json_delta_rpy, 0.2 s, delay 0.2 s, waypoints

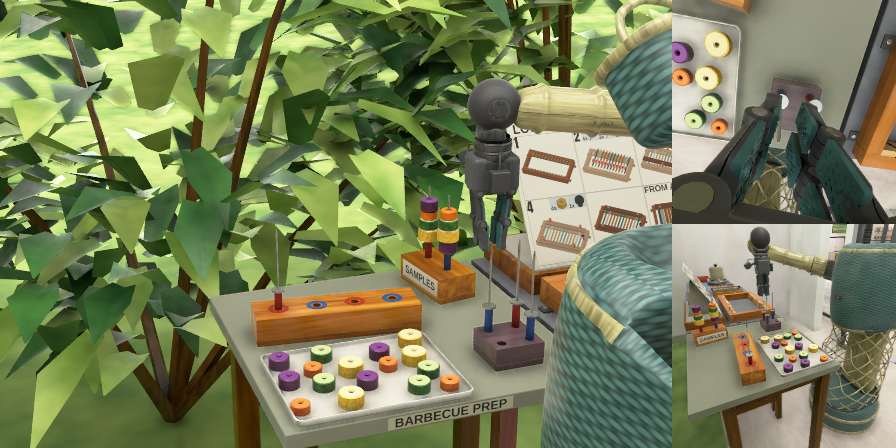R 649 -38 214, -1 0 -100, -13 -99 0, 17. Camera -918 760 891, 89 -30 -35, -32 -95 -1

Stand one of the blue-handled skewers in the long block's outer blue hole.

{"arm": {"position": {"x": 0.3, "y": -0.1, "z": -17.5}, "rotation": {"roll": 0.1, "pitch": 0.1, "yaw": -0.3}}}
